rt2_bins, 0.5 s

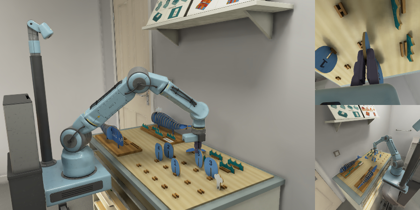R 580 -256 902, 1 3 -100, 98 -19 0, 4. Base. Camera -175 -1197 1362, 48 85 -19, 87 -50 -2

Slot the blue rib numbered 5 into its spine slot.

0 102 179 175 128 128 185 255 128 128 128
